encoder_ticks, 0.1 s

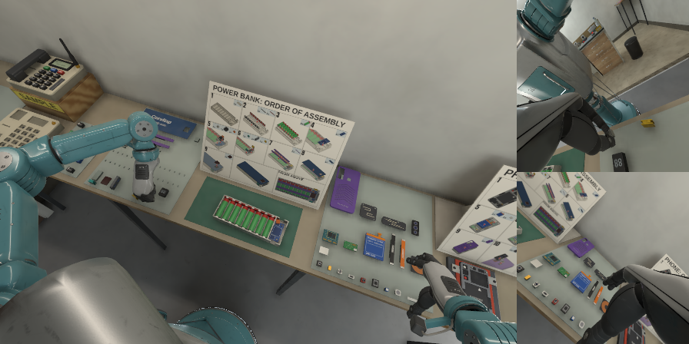R joints 8 59 36 130 67 -100 19, 400 -430 1007, 0 0 -100, 100 0 0, 96, tips 15 -12 123, 21 106 124, 4 106 125. L joints 97 52 -93 92 119 -103 -118, 423 285 916, 2 1 -100, 94 34 2, 2, tips 15 -34 125, 16 -57 126, 7 -45 65. Torso joints 252. Base. Camera 202 -95 1620, 50 13 -86, 33 -94 5
2140,2723,2460,3524,2816,915,2261,96,15,-12,123,21,106,124,4,106,125,3152,2638,993,3090,3402,875,705,2,15,-34,125,16,-57,126,7,-45,65,252,0,0,2048

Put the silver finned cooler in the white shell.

2140,2723,2460,3524,2815,915,2261,96,15,-12,123,21,106,124,4,106,125,3153,2643,1020,3148,3426,997,929,0,16,-44,122,17,-50,123,7,-45,64,252,0,0,2048
